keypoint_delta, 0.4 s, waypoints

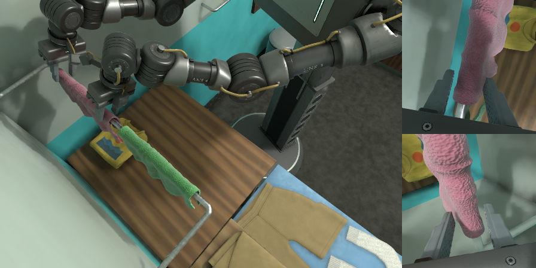R -424 632 532, -38 91 -16, -63 -38 -68, 40. L -270 631 395, -40 90 -14, 62 38 68, 40. Base. Camera 1882, -2 89 46, 100 2 0

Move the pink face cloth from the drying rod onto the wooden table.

R501500500495498495503501503 L500500500496497497503502505 B500500500
